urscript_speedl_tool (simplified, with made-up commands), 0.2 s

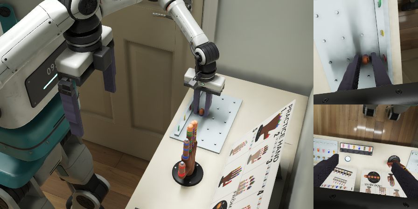R -134 617 617, 0 100 0, 40 0 92, 128. L 153 1066 1042, 0 100 0, -91 0 42, 27. Base. Camera 1094, 0 70 71, 100 1 0

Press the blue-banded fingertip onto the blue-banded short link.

right: speedl(in_tool([0.000, 0.000, 0.000, 0.00, 0.00, 0.00]), a=5)
right: rq_move(0)
left: speedl(in_tool([0.000, 0.001, 0.002, 0.00, 0.00, 0.00]), a=5)
left: rq_move(255)
set_base([0.000, 0.000, 0.00])
